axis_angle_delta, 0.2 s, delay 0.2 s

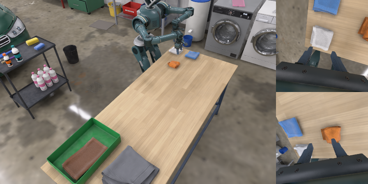R 491 -147 188, 0 21 -98, 2 -98 -21, 58. L 340 45 189, -1 20 -98, 0 -98 -20, 58. Base. Camera 1265 -1799 1350, -46 56 -69, 80 60 -4

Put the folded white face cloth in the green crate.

right position: 0.0 0.0 0.0
base: 0.0 0.7 0.0
